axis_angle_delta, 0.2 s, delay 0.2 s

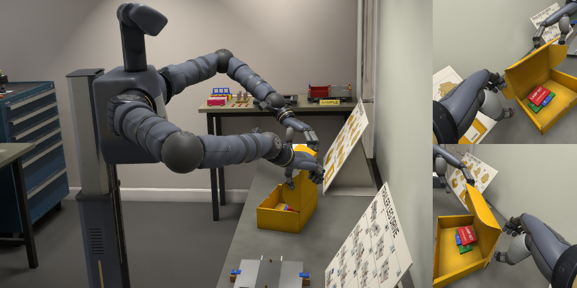R 545 -129 174, 7 37 -93, 87 43 24, 52, tips 15 13 124, 21 80 125, 4 80 126, -13 81 122, -28 83 109. L 558 128 176, 2 -38 -93, -80 55 -24, 52, tips 15 -13 124, 21 -80 125, 4 -81 125, -13 -81 122, -28 -83 109. Base. Camera 447 -1646 736, -9 96 -28, 100 8 -6

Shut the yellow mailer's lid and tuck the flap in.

right position: 0.0 -0.6 0.0; rotation: 0.01 0.03 -1.00 3.9; gripper: 5.2; thumb: -0.1 -0.1 0.0; index: 0.0 0.0 0.0; middle: 0.0 0.0 0.0; ring: 0.0 0.0 0.0; little: 0.0 0.0 0.1
left position: 0.0 0.7 3.7; rotation: -0.70 -0.08 -0.71 0.2; gripper: 5.3; thumb: 0.0 0.0 0.0; index: -0.1 -0.3 0.1; middle: 0.0 0.1 0.0; ring: 0.0 0.0 0.0; little: 0.0 0.1 0.0
base: 0.0 0.0 0.0
